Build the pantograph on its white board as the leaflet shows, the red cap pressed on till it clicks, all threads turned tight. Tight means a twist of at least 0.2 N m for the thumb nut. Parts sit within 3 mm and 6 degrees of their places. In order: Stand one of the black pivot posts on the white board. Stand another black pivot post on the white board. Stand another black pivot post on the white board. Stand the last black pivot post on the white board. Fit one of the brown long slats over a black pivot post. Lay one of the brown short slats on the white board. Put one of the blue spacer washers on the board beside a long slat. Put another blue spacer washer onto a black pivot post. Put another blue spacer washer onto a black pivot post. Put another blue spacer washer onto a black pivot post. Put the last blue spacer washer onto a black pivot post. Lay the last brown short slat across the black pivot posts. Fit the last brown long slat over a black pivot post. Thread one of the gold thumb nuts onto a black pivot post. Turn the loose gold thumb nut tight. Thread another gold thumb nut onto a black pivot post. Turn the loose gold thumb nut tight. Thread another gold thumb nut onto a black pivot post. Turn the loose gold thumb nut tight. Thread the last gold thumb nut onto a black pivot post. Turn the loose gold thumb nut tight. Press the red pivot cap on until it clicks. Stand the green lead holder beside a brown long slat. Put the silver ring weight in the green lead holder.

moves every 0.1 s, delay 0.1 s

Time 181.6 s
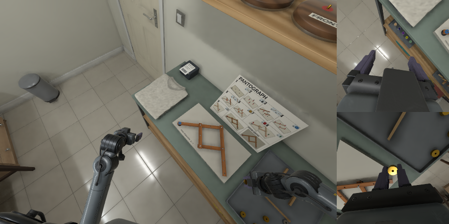C565 R600694242500600500495500400026e636578192 L447680302509588546598502478094e426648189

R475500543500482500500
R475500544500482500500
R475500543500482500500
R475499544501482500500
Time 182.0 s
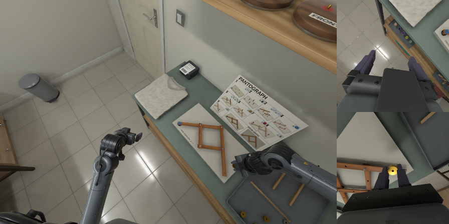C565 R589694261499600500523500403026e633583214 L447680302508588546598502478094e426648189

R475499543501482500500
R475499543500482500500
R475500544500482499500e474502544
R474500544500482500500e472500542
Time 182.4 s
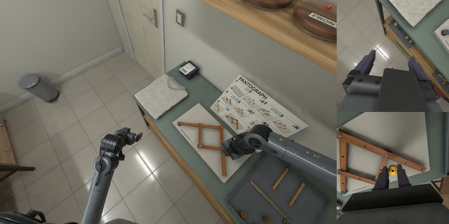C565 R578694281500600500549500413026e624585234 L447680302509588546598502478094e426648189

R475500543500482500500e470499539
R475499542501483500500
R475499543501483500500
R475500543500482500500
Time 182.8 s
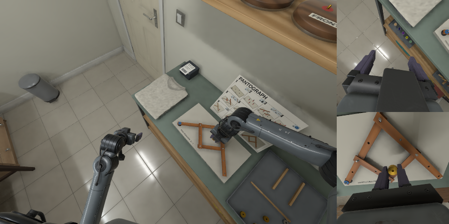C565 R567694300500600500571500429026e611585251 L447680302509588546598502478094e426648189

R476500541500482500500
R478499537501482500500
R483500530501484500500
R487500523501486500500
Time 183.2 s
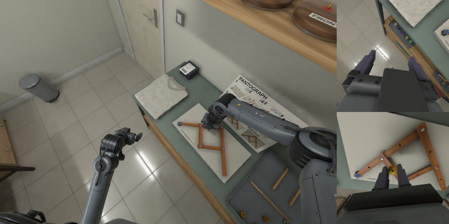C565 R556694317499600500587500451026e594586264 L447680302508588546598502478094e426648189

R492500515500490500500
R496500509500491500500
R498500504500481500500
R499500501501468500500
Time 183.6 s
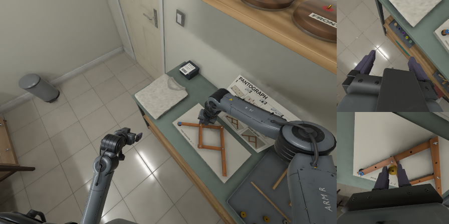C565 R553694323499600500595500469026e586586268 L447680302509588546598502478094e426648189

R500500500501462500500
R501500499500461500500
R500499500500461500500e494486505
R499500500500463500500
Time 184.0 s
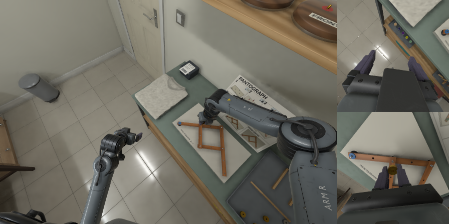C565 R553694323500600500597500525026e584582270 L447680302509588546598502478094e426648189

R500500500500477500500
hold
hold
R500499500500500500500
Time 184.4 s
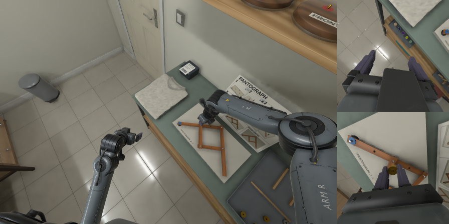C565 R553694323500600500586500551026e582579271 L447679302509588546598502478094e426648189

hold
R500500500
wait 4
R500501500
hold
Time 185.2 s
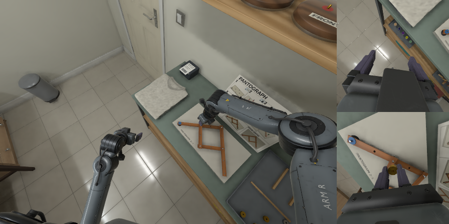C565 R553694323500600500586500551026e582578271 L447679302509588546598502478094e426648189

hold
hold
R500505502500492499500
R500510503500484499500e493509501
R499515502500481500500e494514500
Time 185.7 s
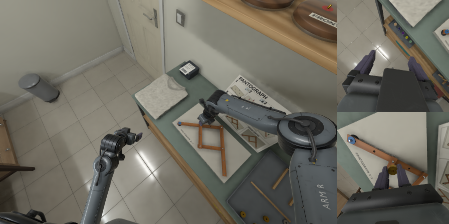C565 R553695323500600500583500555026e581579271 L447679302509588546598502478094e426648189

R500518501500481500500e494515499
R500515500500481500500e495513499
R500509500500482500500e497507499
R501506501501482500500e499506500
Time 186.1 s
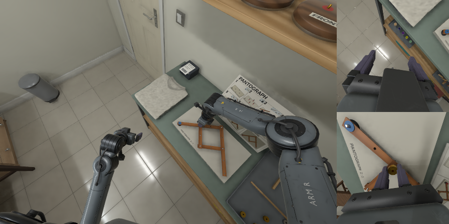C565 R553702324500600500564500577026e578585271 L447679302509588546598502478094e426648189

R501505500500481500500e499505499
R500505499500481500500e498504500
R499505500500483500500e498507500
R500504501500490500500
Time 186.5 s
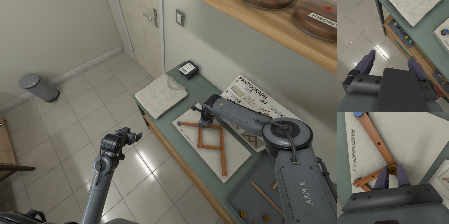C565 R553704324500600500539500592026e578588271 L447680302509588546598502478094e426648189

hold
R500502500
hold
R500502500501504500500
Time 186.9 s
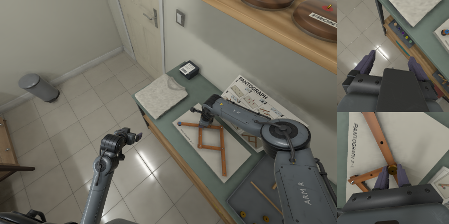C565 R553705324500600500530500595026e577588271 L447679302509588546598502478094e426648189

R500502500500522500500
R500502500500541500500
R500502500501550500500
R500502500501552500500
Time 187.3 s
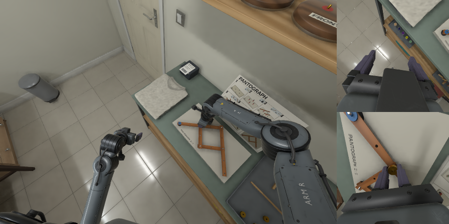C565 R553705324500600500558500581026e578591270 L447679302509588546598502478094e426648189

R500502500500552500500
R500502500500552500500
R500502500500552500500
R501502500500552500500
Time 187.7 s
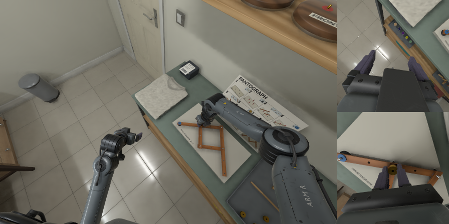C565 R553705324500600500598500517026e580596267 L447679302509588546598502478094e426648189

R501502500500552500500
R501502500500552500500
R500502500500552500500
R500502500500552500500
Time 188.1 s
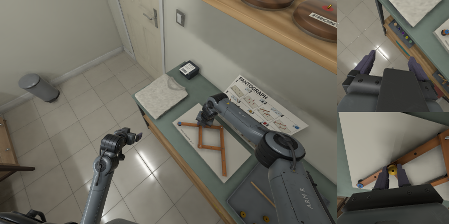C565 R553705324500600500582500443026e581602265 L447679302509588546598502478094e426648189

R500502500500552500500
R500502500500552500500
R500502500500552500500
R501502500500552500500
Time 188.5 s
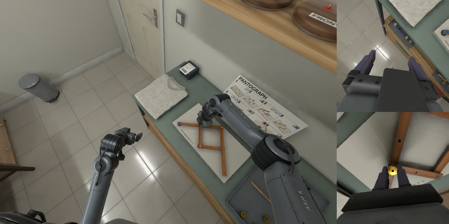C565 R553705324500600500519500402026e580606263 L447679302509588546598502478094e426648189

R501502500501552500500
R500502500501552500500
R500502500500552500500
R500502500500552500500
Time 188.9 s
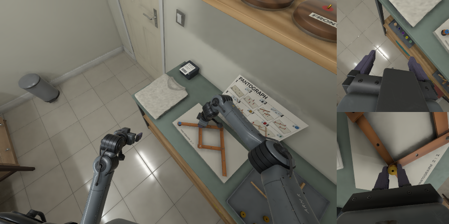C565 R553705324500600500445500416026e580611261 L447679302509588546598502478094e426648189

R500502500500552500500e498506496
R501502499500552500500
R500502499500552500500
R500502499500552500500
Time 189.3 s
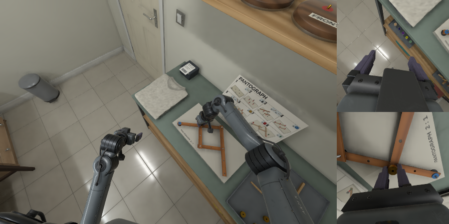C565 R553705324500600500402500479026e579614259 L447679302509588546598502478094e426648189

R500502500500552500500
R500502500500548500510
R500502499500530500508
R500502499500511500500
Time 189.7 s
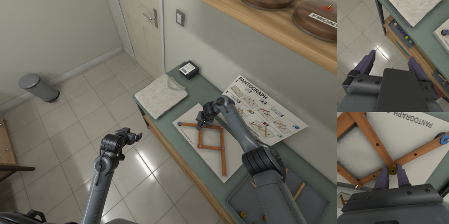C565 R553705324500600500414500551026e577618257 L447680302509588546598502478094e426648189

hold
hold
hold
R500500501501497500500
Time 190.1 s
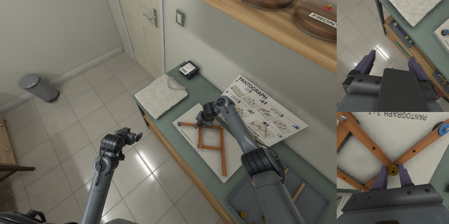C565 R553705324500600500419501559034e577618257 L447680302509588546598502478094e426648189

R500500501500477500500
R500500500500457500500
R500499501500448500500
R501500500500446500500
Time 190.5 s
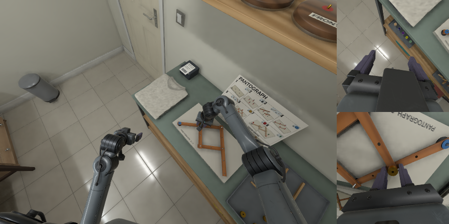C565 R553705324500600500404500529034e578617257 L447679302509588546598502478094e426648189

R500500500500445500500
R500500499500445500500
R500500500500445500500
R500500500500446500500e503487507
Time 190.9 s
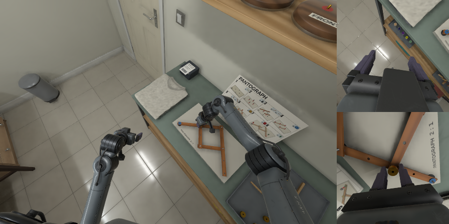C565 R553705324500600500415500448034e579613259 L447680302509588546598502478094e426648189

R500499500500446500500
R501499500500446500500
R500500500500446500500
R500500500500445500500
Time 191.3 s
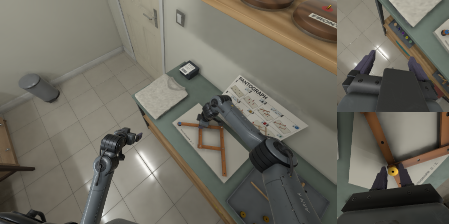C565 R553705324500600500481500402034e581608262 L447680302509588546598502478094e426648189

R499500500500445500500
R500500500500446500500
R500500500500446500500
R500500500500445500500
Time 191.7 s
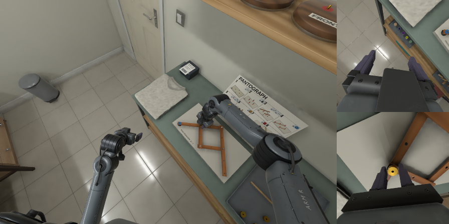C565 R553706324500600500560500420034e581604264 L447680302509588546598502478094e426648189

R500500500500445500500
R500500500500446500500
R500500500500446500500
R500499500501445500500
